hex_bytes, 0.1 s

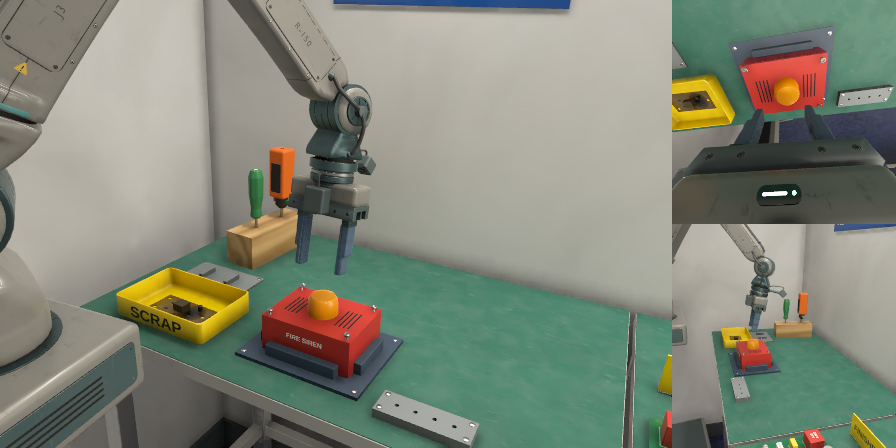R -10 335 731, -9 98 -16, 85 0 -52, 58. Base. Camera 486, 1 35 94, 100 -4 0

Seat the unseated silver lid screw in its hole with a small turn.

82F7B582284A843965C98800800800
